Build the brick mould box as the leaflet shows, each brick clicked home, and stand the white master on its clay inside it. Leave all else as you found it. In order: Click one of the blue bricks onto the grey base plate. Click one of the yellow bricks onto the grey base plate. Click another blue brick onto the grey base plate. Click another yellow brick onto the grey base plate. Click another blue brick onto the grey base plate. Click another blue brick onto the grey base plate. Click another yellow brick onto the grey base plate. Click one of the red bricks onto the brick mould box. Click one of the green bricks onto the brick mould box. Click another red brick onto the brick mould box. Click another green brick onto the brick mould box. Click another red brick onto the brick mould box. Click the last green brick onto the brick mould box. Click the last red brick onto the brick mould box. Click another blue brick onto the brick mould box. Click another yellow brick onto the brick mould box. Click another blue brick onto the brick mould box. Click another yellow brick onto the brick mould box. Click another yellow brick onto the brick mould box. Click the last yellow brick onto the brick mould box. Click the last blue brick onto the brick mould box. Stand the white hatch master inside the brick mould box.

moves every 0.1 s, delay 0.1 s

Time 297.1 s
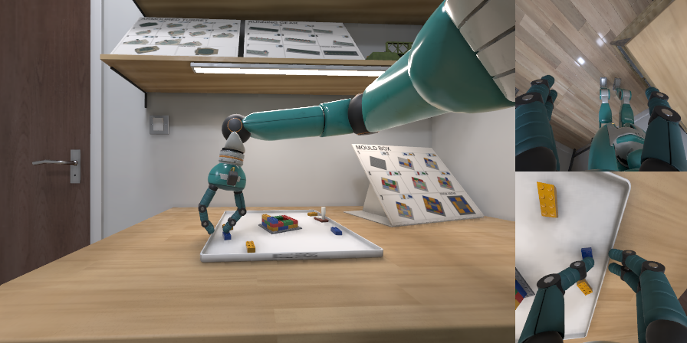C500 R476529354483598495407482467020t500482645i512519647m488518647e560464349 L403484267500600500569500572126t500575645i512426647m488426647e386434195 E454500

R506498500
R502495500
R501495500500500499500
R501498501500500498500t500501500
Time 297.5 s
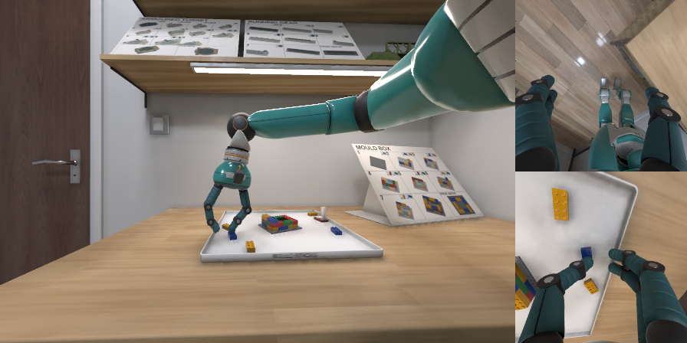C500 R478527354483598495407483467022t500480646i512519647m488518647e562463348 L403484267500600499569500572126t500575645i512426647m488426647e386434195 E454500

R503500502501500495500
R506501503503500493500
R507501504503500492500
R507501504503500492500
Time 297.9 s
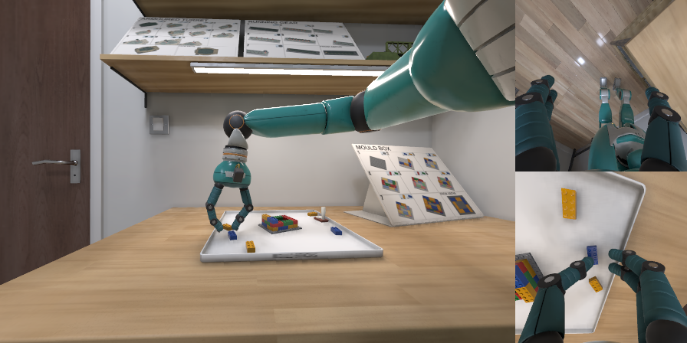C500 R480527355492600498406492466021t500481646i512519647m488518647e559463349 L403484267500600499569500572126t500575645i512426647m488426647e386434195 E454500

R504501503502500494500
R502501501501500496500
R501500500
hold
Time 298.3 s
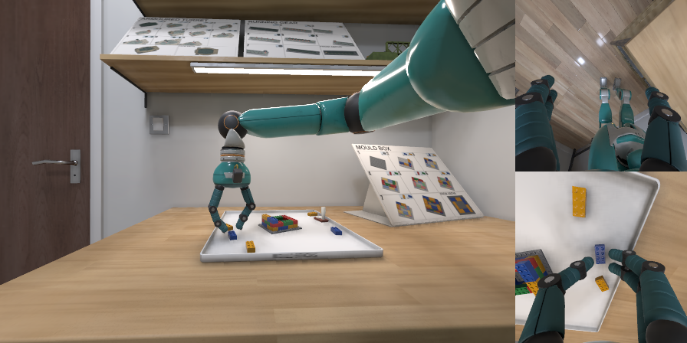C500 R482528356499600499406499466021t500481646i512519647m488518647e557464349 L403484267500600499569500572126t500575645i512426647m488426647e386434195 E454500

hold
hold
R500504501
R500508501
R500509500
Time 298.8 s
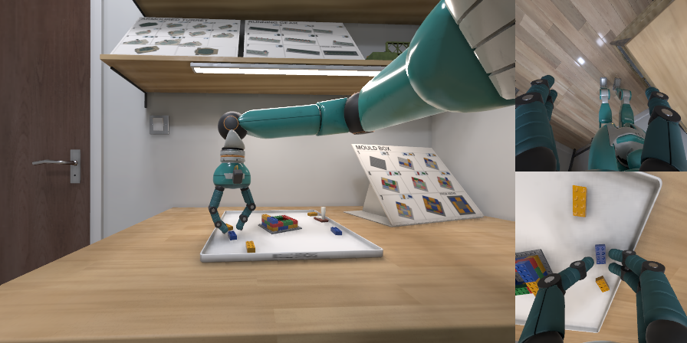C500 R482529356499600499406499466021t500481646i512519647m488518647e557464349 L403484267500600499569500572126t500575645i512426647m488426647e386434195 E454500

R500508500
R500507500
R500505500
R500504500
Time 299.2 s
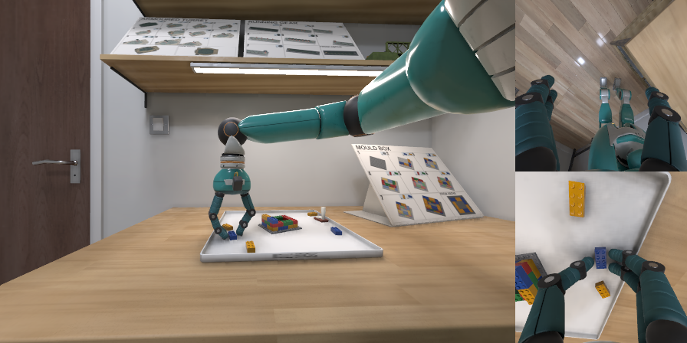C500 R482532356499600500406499466020t500481646i512519647m488518647e557465350 L403484267500600500569500572126t500575645i512426647m488426647e386434195 E454500

Rt500499500
R500503500500500500500
hold
Rt500503500i500496500m500496500
R500502501t500504500i500495500m500495500
R500501501i500495500
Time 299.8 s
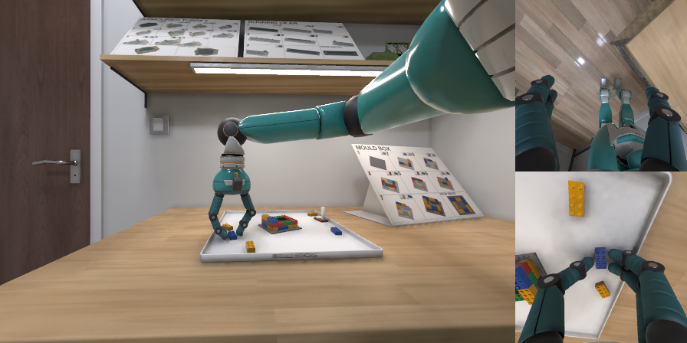C500 R482532356499600500406499466017t500482645i512516647m488516647e557466350 L403484267500600499569500572126t500575645i512426647m488426647e386434195 E454500

Rt500504500i500495500m500495500
Rt500499500i500495500m500495500
R500501500t500502499i500498499m500498499
Rt500506498i500497498m500497498
Rt500508497i500497498m500497498
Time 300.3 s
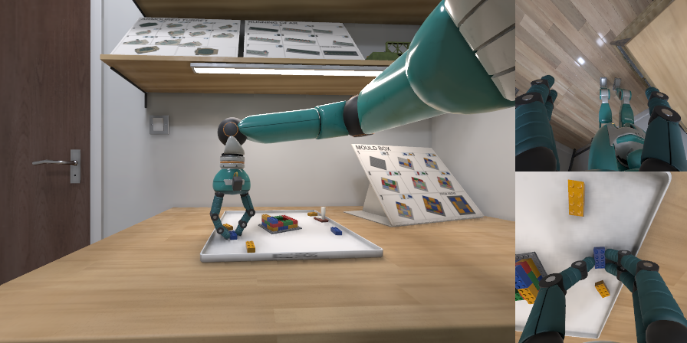C500 R481532356499600500406499466013t500482645i512513647m488513647e557466350 L403484267500600499569500572126t500575645i512426647m488426647e386434195 E454500

hold
Ri500496499m500496499
Rt500506498
hold
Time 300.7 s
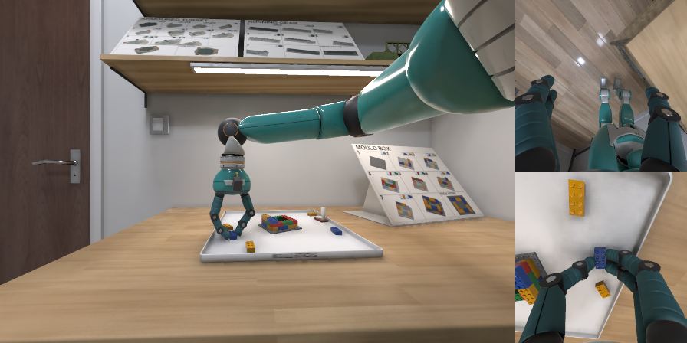C500 R482532356499600500406499466012t500484645i512513646m488513646e557466350 L403484267500600500569500572126t500575645i512426647m488426647e386434195 E454500

hold
R500498500
R500493500
R501485501500503500500
R504479504500507500500
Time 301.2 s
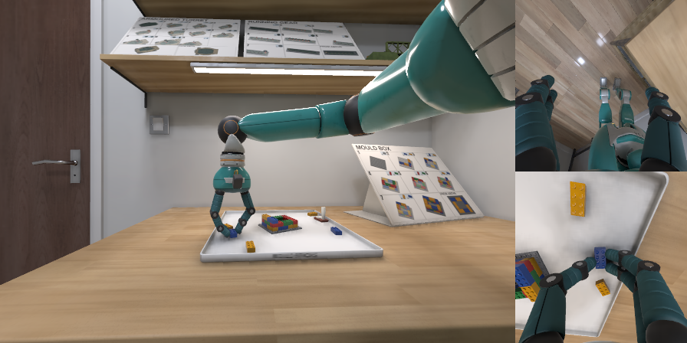C500 R482529356499600500405499468012t500484645i512514647m488513647e557464349 L403484267500600499569500572126t500575645i512426647m488426647e386434195 E454500

R511481510500517500500
R518487516500527500500
R523493520500534500500e519489493
R525497521500538500500e518490493
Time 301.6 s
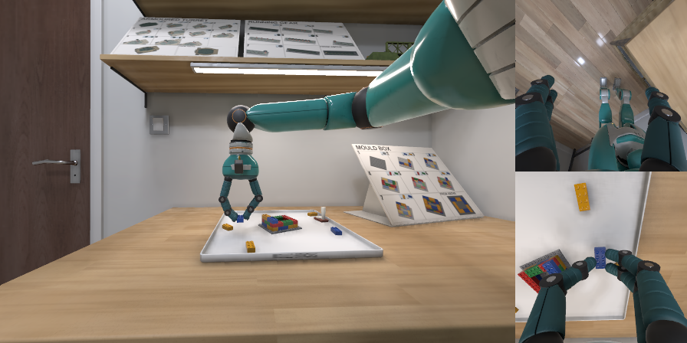C500 R489522363499600500400499504012t500484645i512514647m488513647e563460347 L403484267500600499570500572126t500575645i512426647m488426647e386434195 E454500

R525499522500539500500e518493493
R525500522500539500500e516493493
R525501522500539499500
R525501522500538499500
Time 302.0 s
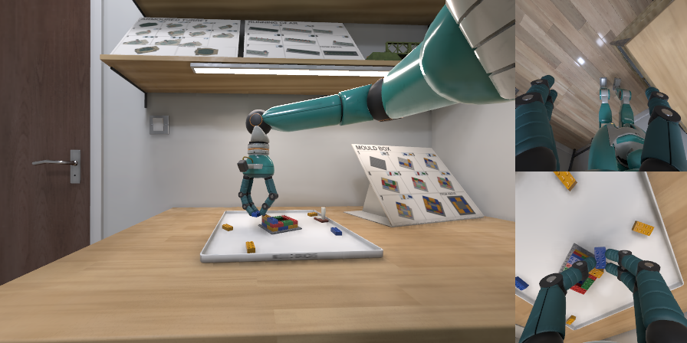C500 R500522372499600501420499560012t500484645i512514647m488513647e570457344 L403484267500600499569500572126t500575645i512426647m488426647e386434195 E454500

R523500520501535500500
R520500517501531500500
R513501511500520500500
R507501506500510500500
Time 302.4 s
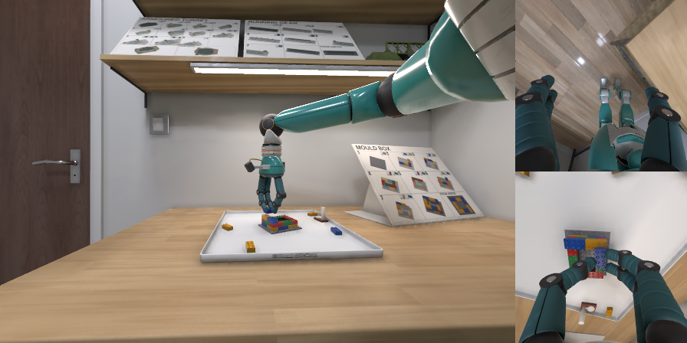C500 R508522380499600501453499588012t500484645i512514647m488513647e574456342 L403484267500600500569500572126t500575645i512426647m488426647e386434195 E454500

R502500502500504500500
hold
R500500500
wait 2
R500501499
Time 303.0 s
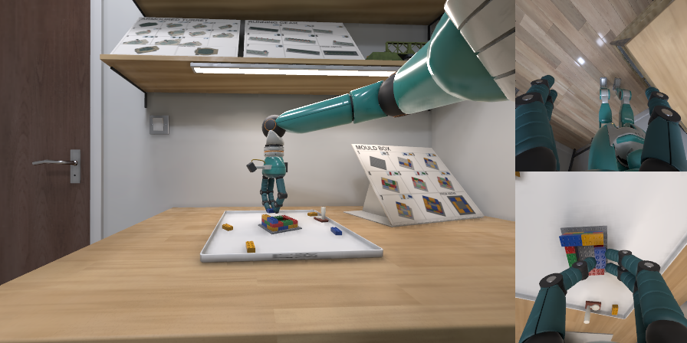C500 R509522380499600501456499590012t500484645i512514647m488513647e574456342 L403484267500600499569500572126t500575645i512426647m488426647e386434195 E454500

R501501498
R501504498
R501506499
R500507500
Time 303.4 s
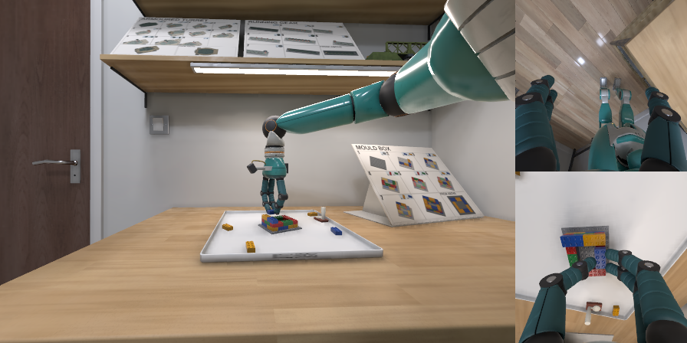C500 R509524380499600501456498590012t500484645i512514647m488513647e575456342 L403484267500600499569500572126t500575645i512426647m488426647e386434195 E454500

R500505500
R500503500
hold
Rt500505499i500495498m500495498
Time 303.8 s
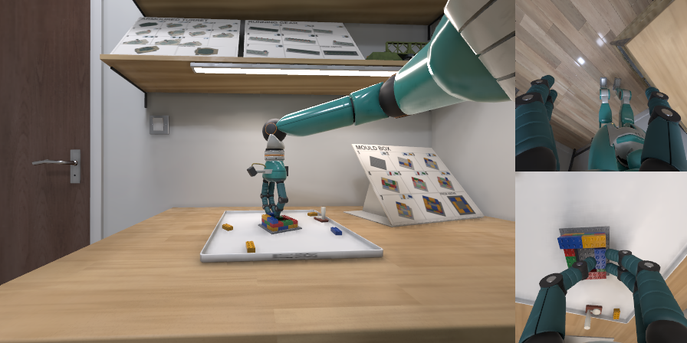C500 R509525380499600501456499590012t500484645i512514647m488513647e574457342 L403484267500600499569500572126t500575645i512426647m488426647e386434195 E454500

hold
hold
R499500500500499500500t500504499i500496499m500496499
Ri500497499m500497499
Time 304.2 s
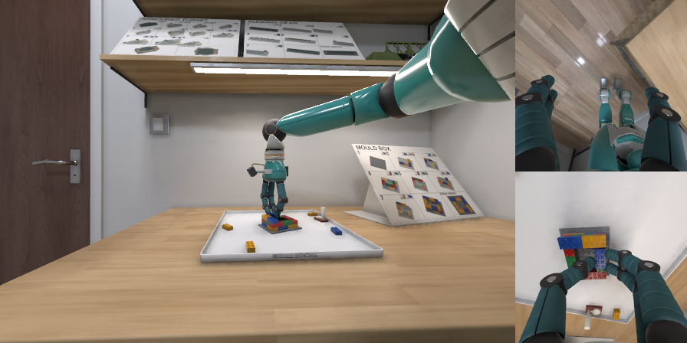C500 R509526380499600501456499590012t500484646i512513646m488513646e574457342 L403484267500600499569500572126t500575645i512426647m488426647e386434195 E454500

R499502500i500498499
R499503500t500504498m500498499
R500501499
R500498500t500503499
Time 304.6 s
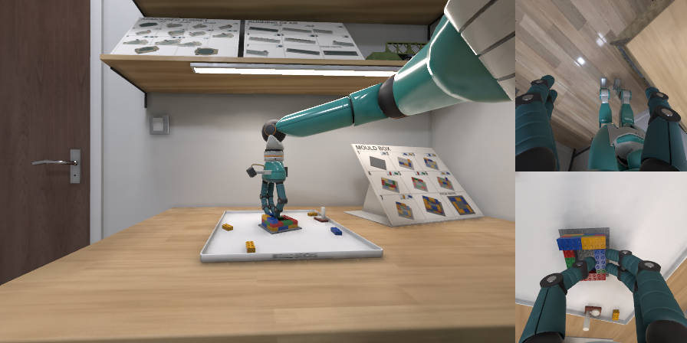C500 R509526380499600501455498589013t500484645i512514646m488513646e574457343 L403484267500600500569500572126t500575645i512426647m488426647e386434195 E454500

hold
hold
R500502500
R500503500
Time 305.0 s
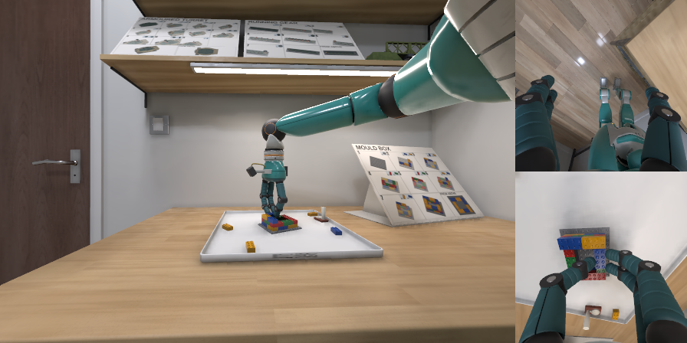C500 R509526380499600501455499589013t500484645i512514646m488513646e574457343 L403484267500600499569500572126t500575645i512426647m488426647e386434195 E454500

R500501500
R500498500
R499498501
R499499502
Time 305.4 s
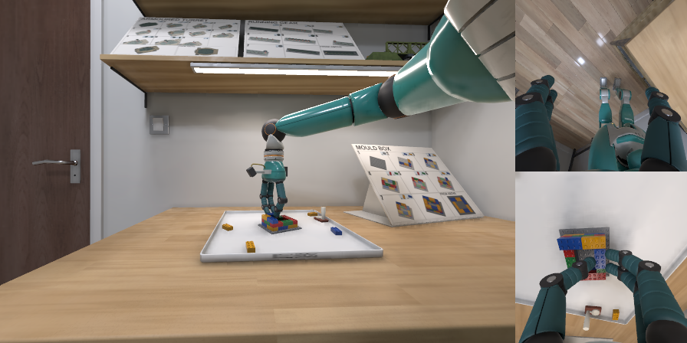C500 R509525380499600501455499589013t500484646i512514646m488513646e574457343 L403484267500600499569500572126t500575645i512426647m488426647e386434195 E454500

R500500502
R500500501
hold
hold
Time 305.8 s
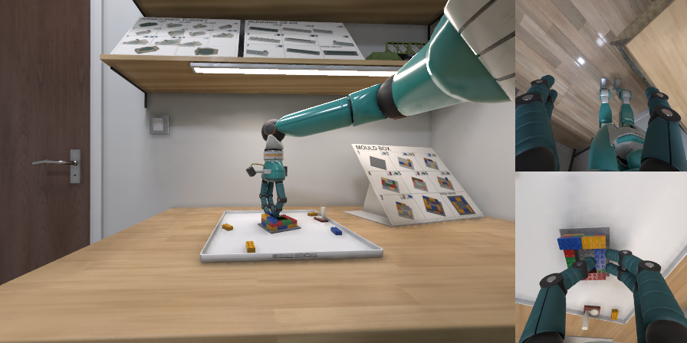C500 R509526380499600501455499589013t500484646i512514646m488513646e574457343 L403484267500600499569500572126t500575645i512426647m488426647e386434195 E454500

Rt500502499i500499500m500498500
Rt500501500m500499500
Rt500499500i500501500m500501500
Rt500498500i500502500m500502500
Rt500497500i500503500m500503500
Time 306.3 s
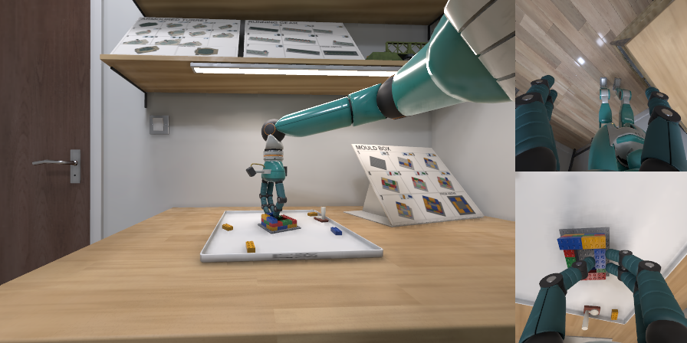C500 R509526380499600501455499589015t500482646i512515646m488514647e574457343 L403484267500600499569500572126t500575645i512426647m488426647e386434195 E454500

hold
Ri500502500m500503500
Ri500502500
hold
R501495500501499500500m500501500
R501490499502497501500
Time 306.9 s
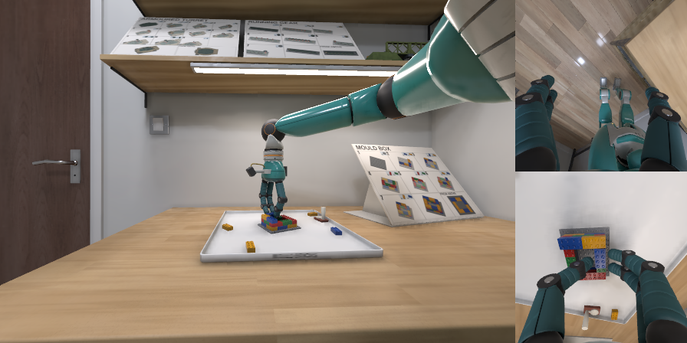C500 R509525380499600502455498589021t500480646i512518647m488518647e574457343 L403484267500600499569500572126t500575645i512426647m488426647e386434195 E454500

R502490497504492503500
R502493495505489504500
R502497497504492503500
R501499499
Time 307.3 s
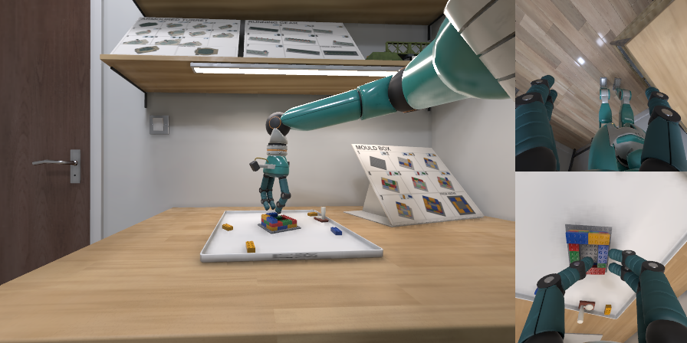C500 R510521379494600508445490583021t500480646i512518647m488518647e579454340 L403484267500600500569500572126t500575645i512426647m488426647e386434195 E454500

hold
hold
R502501497505490504500t500503499i500499499m500498499
R504503494509482507500t500509497i500494498m500493498
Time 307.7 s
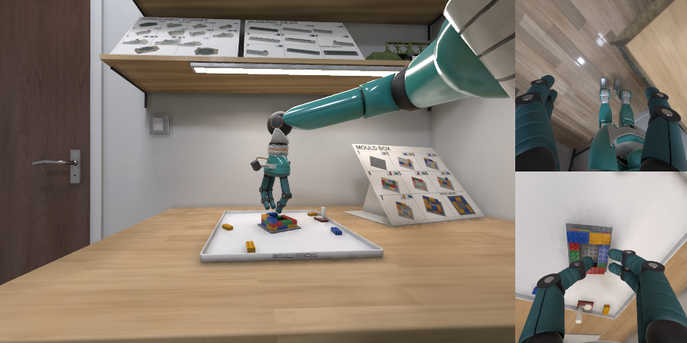C500 R510522379491599510440487579021t500480646i512518646m488518647e581453338 L403484267500600499569500572126t500575645i512426647m488426647e386434195 E454500

R505503495506486507500t500503499i500499500m500498500
R502504498500495505500t500508497i500494498m500494498
R500512501495499505500t500499501i500500501m500500501
R500519502493500506500t500503499i500498499m500497499
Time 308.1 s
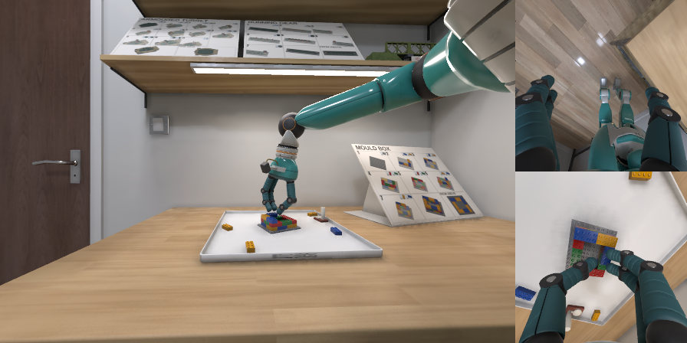C500 R510524378481598511432479570008t500488643i512513645m488512645e585450335 L403484267500600500569500572126t500575645i512426647m488426647e386434195 E454500

R501517500497500502500t500507498i500495499m500494499
R501518498502500495500t500511495i500494498m500494499
R501518497507500489500t500508497i500495499m500495500
R502514496510501485500t500503499i500497500m500497501
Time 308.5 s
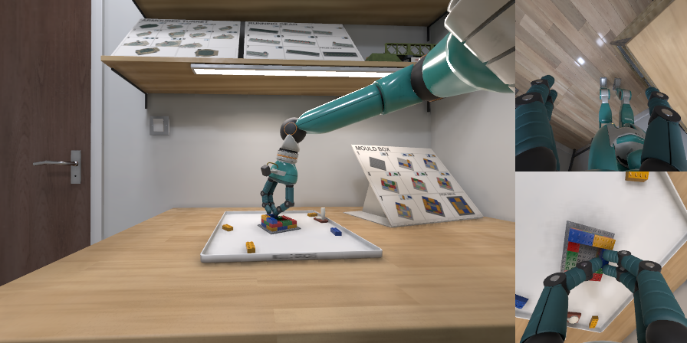C499 R509525379483597517431476569000t500495641i512510642m488508642e584451336 L403484267500600500569500572126t500575645i512426647m488426647e386434196 E454500

R504499495504501491500t500497502i500500502m500501503
R505484497495500498500t500495502i500501503m500503502
R501480507488501497500t500489504i500504504m500507503
R497486513484501493500
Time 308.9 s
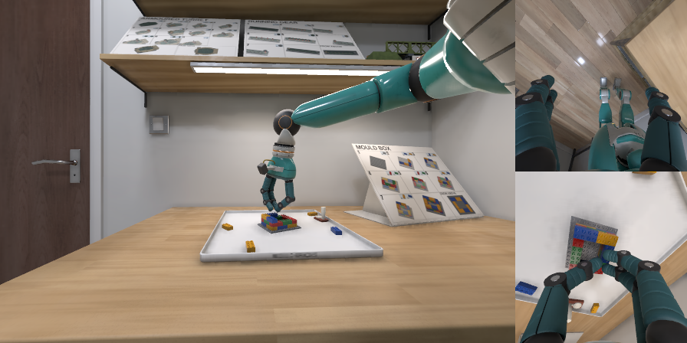C500 R511520378492599514431484570003t500490643i512512645m488510645e582452337 L403483267500600500570500572126t500575645i512426647m488426647e386434195 E454500

R495496509488500494500
Rt500498501i500501500m500502501
R501499500
R501499500500500500500
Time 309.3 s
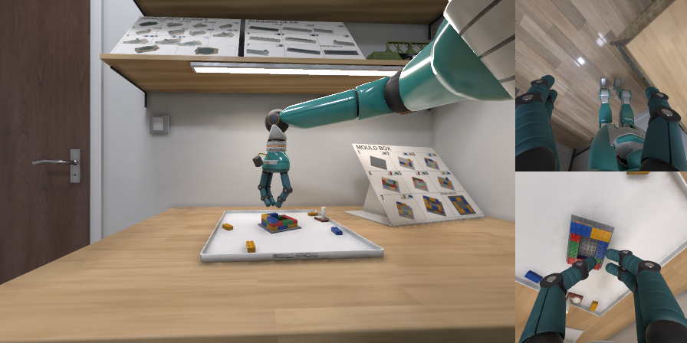C500 R510519380497600503430495571013t500484645i512514647m488514647e577455341 L403484267500600500569500572126t500575645i512426647m488426647e387434195 E454500

hold
hold
R503501502500501500500t500496500i500504500m500504500
R507502505500502500500
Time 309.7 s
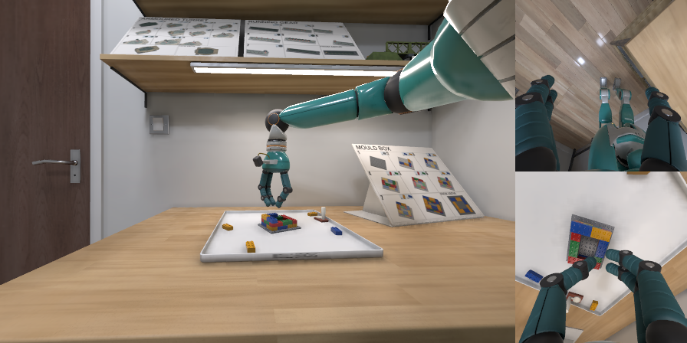C500 R510519381497600503430495571014t500484645i512515646m488515647e577455341 L403484267500600499569500572126t500575645i512426647m488426647e386434195 E454500

R518504512500505499500
R528507521500509499500m500502500
R537509528499512500500
R543511532499513500500
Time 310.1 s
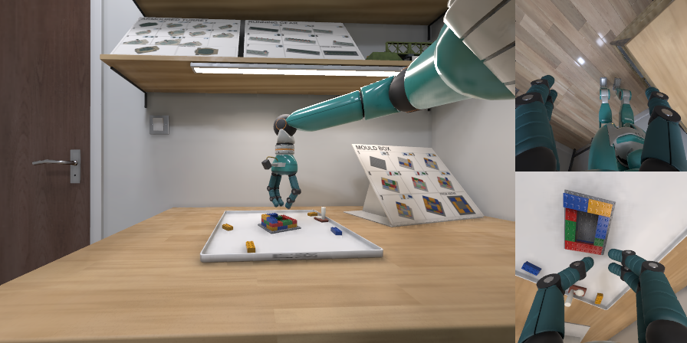C500 R521522389498600502440497580021t500481645i512518646m488518647e579454339 L403484267500600500569500572126t500575645i512426647m488426647e386434195 E454500

R546511534499514499500
R545511534499514499500
R540510530500512499500
R533508524500510499500
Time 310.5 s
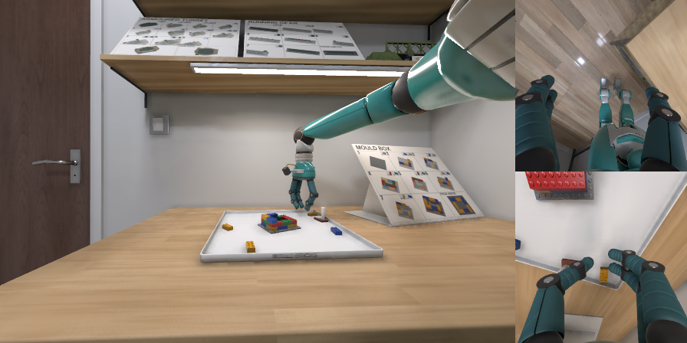C500 R541526403499600501457499590021t500481645i512518646m488518647e580456339 L403484267500600500569500572126t500575645i512426647m488426647e386434195 E454500

R521505515500507499500
R510503508e496499502
R504501503501501500500
hold
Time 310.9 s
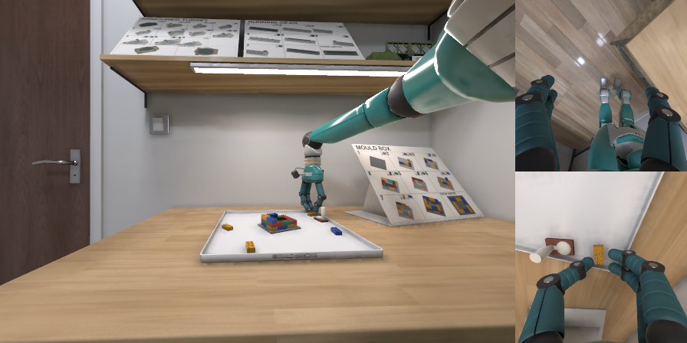C500 R547528408499600501463499593021t500481645i512518646m488518647e579457340 L403484267500600500569500572126t500575645i512426647m488426647e386434195 E454500

hold
hold
R500501500
R501502499
R501503498
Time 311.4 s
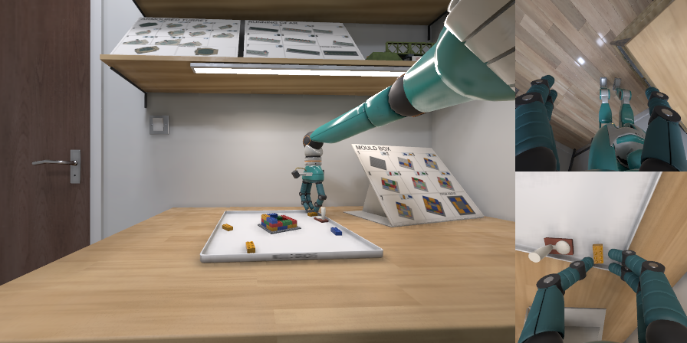C500 R547528408499600501463498593021t500481645i512518646m488518647e579457340 L403484267500600499569500572126t500575645i512426647m488426647e386434195 E454500

R501503498500499500500
R501506499
R500510500
R500510500
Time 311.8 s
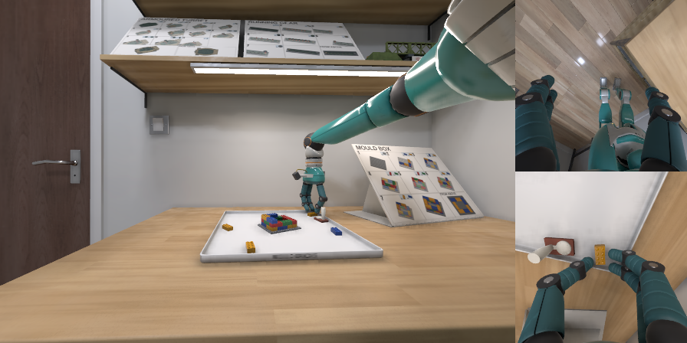C500 R547530407499600502462498592021t500481645i512518646m488518647e579457340 L403484267500600499569500572126t500575645i512426647m488426647e386434195 E454500

R500507500
R500504500
hold
Rt500499501
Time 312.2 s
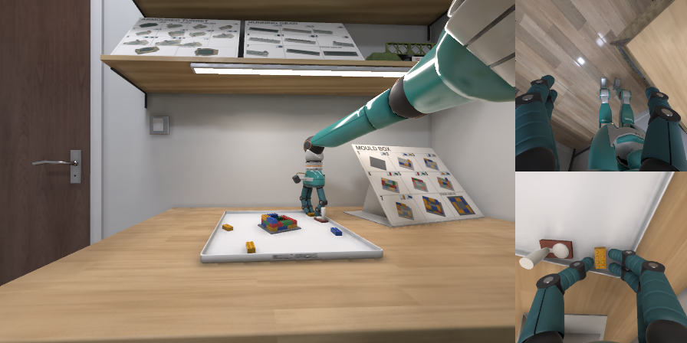C500 R547532407499600501462498592021t500481645i512518646m488519647e579457340 L403484267500600500569500572126t500575645i512426647m488426647e386434195 E454500

hold
Rt500503501i500496500m500496500
R500502500t500504500i500495500m500495500
R500501501m500495500
R500501501t500505500i500495500m500495500
Rt500499500i500495500m500495500
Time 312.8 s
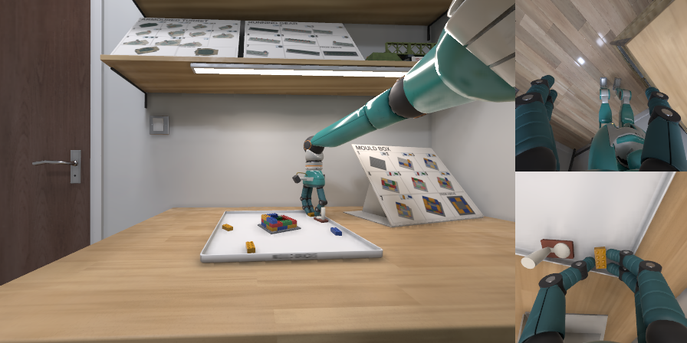C500 R547532407499600501462499592014t500483645i512514647m488515647e579457340 L403484267500600499569500572126t500575645i512426647m488426647e386434195 E454500

Rt500501499i500499499m500498499
Rt500505498i500497498m500497498
Rt500508497i500497498m500497498
hold
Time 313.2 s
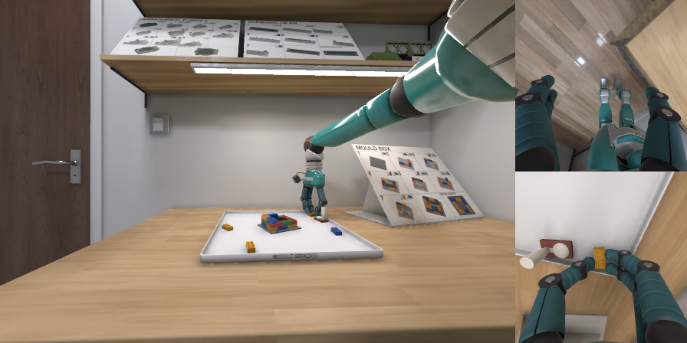C500 R547532407499600501462499592013t500483645i512513646m488513646e579457340 L403484267500600500569500572126t500575645i512426647m488426647e386434195 E454500

Rt500506498m500496499
Ri500496499
hold
hold
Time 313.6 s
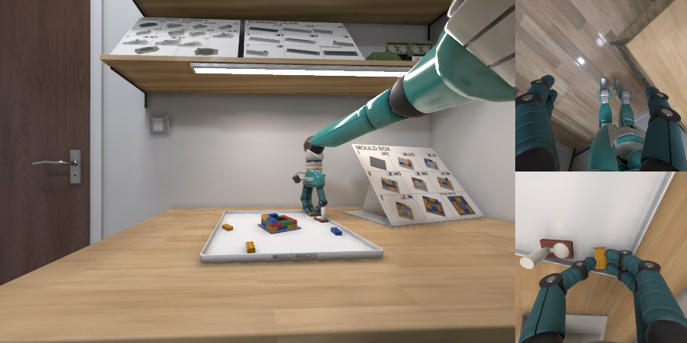C500 R547532407499600501462498592012t500484645i512513646m488513646e579457340 L403484267500600500569500572126t500575645i512426647m488426647e386434195 E454500

R500499501
R500496501
R499489500
R497483498
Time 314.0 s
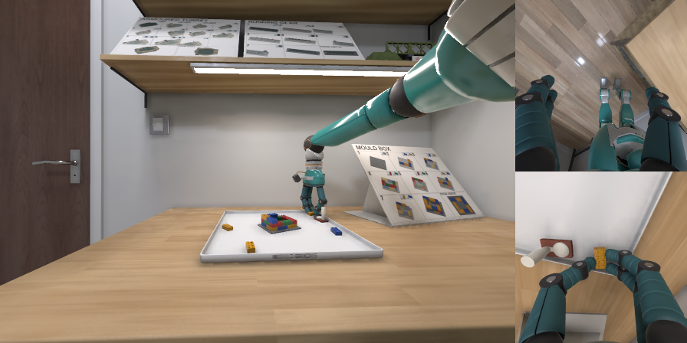C500 R547530407499600501462498592012t500484645i512513646m488514647e579457340 L403484267500600499569500572126t500575645i512426647m488426647e386434195 E454500

R491482493
R482484487499499500500
R471488479500498500500
R463494472500497500500
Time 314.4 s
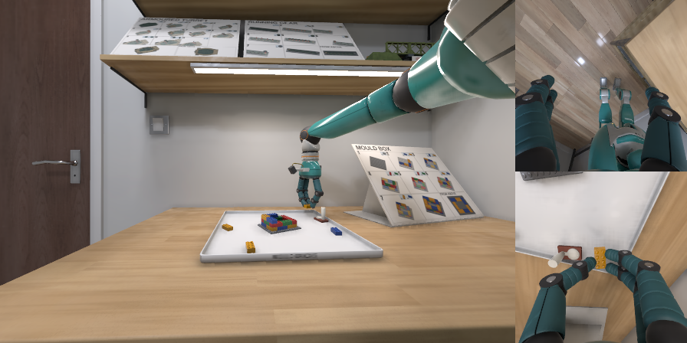C500 R539523401499600501460498592012t500484645i512513646m488514647e581454338 L403484267500600499569500572126t500575645i512426647m488426647e386434195 E454500

R458498468500497500500
R456500468499497500500
R461500472499498500500
R470501478
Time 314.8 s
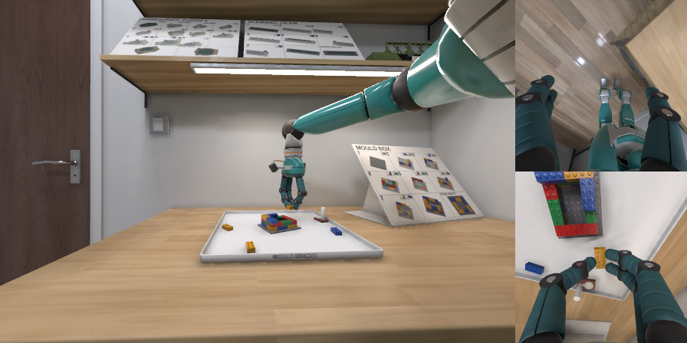C500 R522522388500600501457499590012t500484645i512513646m488514647e579454340 L403484267500600499569500572126t500575645i512426647m488426647e386434195 E454500

R481501486500499500500
R490501492
hold
hold
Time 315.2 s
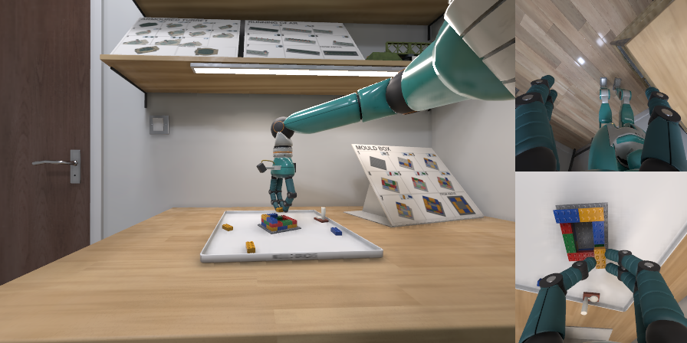C500 R516523384500600501456499590012t500484645i512513646m488514647e577455340 L403484267500600499570500572126t500575645i512426647m488426647e386434195 E454500

hold
R500500500
R500501499
R500504499
R500506500
R500507500
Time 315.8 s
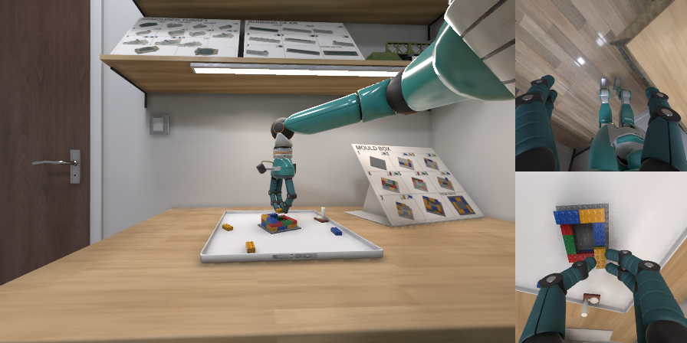C500 R516524384500600501456499590012t500484645i512513646m488514647e577455341 L403484267500600499569500572126t500575645i512426647m488426647e386434195 E454500

R500505500
R500503500
hold
hold
